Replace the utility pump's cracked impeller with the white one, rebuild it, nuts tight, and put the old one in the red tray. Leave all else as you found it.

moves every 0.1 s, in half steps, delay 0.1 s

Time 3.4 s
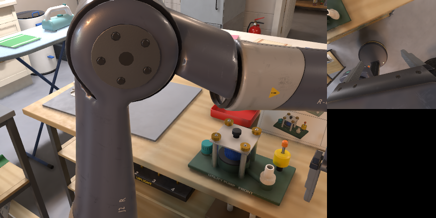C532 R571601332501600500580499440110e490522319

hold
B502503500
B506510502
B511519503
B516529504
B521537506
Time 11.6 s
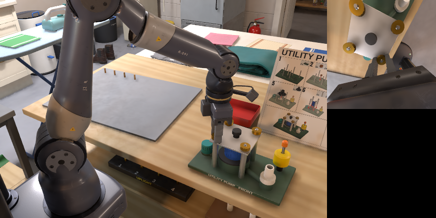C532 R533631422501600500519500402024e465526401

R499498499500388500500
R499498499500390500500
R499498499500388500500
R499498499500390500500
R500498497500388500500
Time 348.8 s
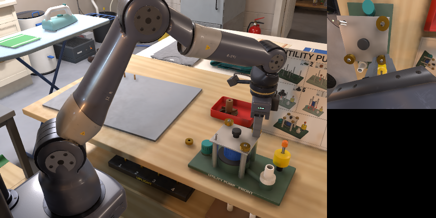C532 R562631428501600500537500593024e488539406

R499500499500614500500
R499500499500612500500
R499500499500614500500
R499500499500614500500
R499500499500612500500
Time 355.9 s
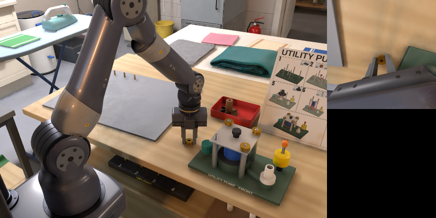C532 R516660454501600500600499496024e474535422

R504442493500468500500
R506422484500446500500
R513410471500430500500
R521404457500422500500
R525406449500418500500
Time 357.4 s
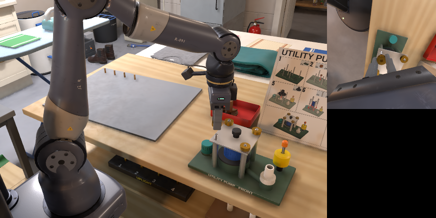C532 R532621422501600500504500600024e460524399

hold
hold
hold
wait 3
R499506501
R499512501
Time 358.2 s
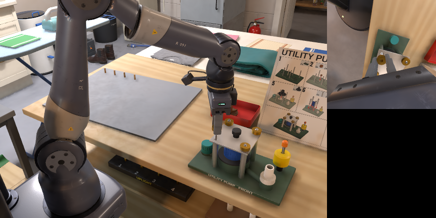C532 R532623422501600500502500600024e462524400

R499514501
R500512500
R500512500
R499510499
R499508501
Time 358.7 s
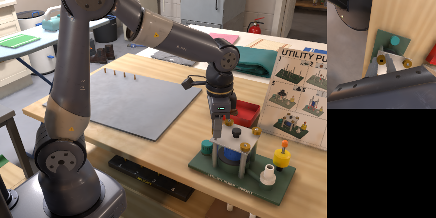C532 R532627422501600500502500600024e463525400

hold
hold
hold
R500508500
R500516500500508500500
R499512501500550500500
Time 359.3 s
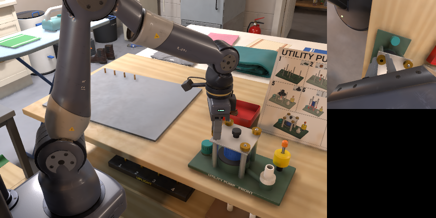C532 R532628422501600500502500600024e464525400

R499502501500594500500
R499502501500614500500
R499502501501618499500
R499502501500622500500
R499502501500622500500
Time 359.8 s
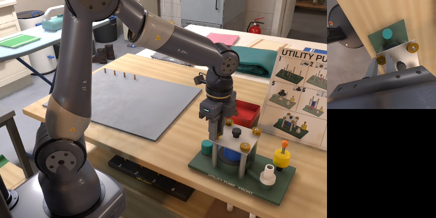C532 R532630422501600500573500569024e465525401

R499502501500620500500
R499502501500620500500
R499502501500622500500
R499502501500622500500
R499502501500622500500
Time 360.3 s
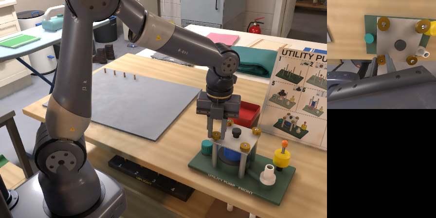C532 R533630422501600500593499464024e465525401

R499502501500620500500
R497502500500620500500
R497502500500622500500
R497502500500620500500
R497502500500620500500
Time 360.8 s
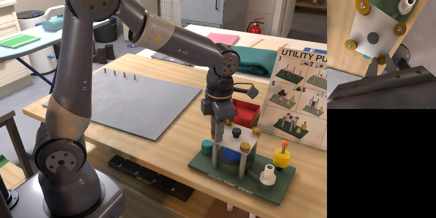C532 R533630422501600500507500400024e465525401

R497502500500620500500
R497502500500620500500
R497502500500620500500
R497502503500622500500
R497502503500620500500
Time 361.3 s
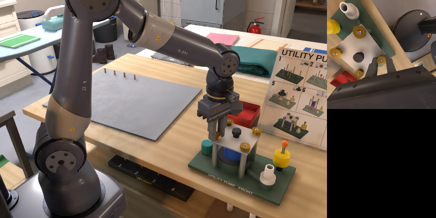C532 R533630422501600500414501449024e465525401

R497502503500620500500
R497502503500622500500
R497502503500618500500
R497502503500598500500
R499504501500576500510
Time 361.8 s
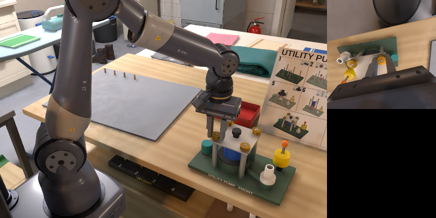C532 R532630422501600500416501555024e465525401

R499502501500544500508
hold
R500498500
R500500500500492500500
R500500500500450500500
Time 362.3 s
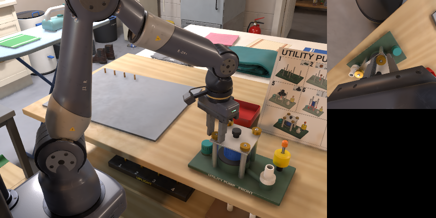C532 R532630422501600500441501581032e465525401

R500498500500406500500
R499498499500386500500
R499500499500380500500
R500500500500380500500
R500498500500382500500
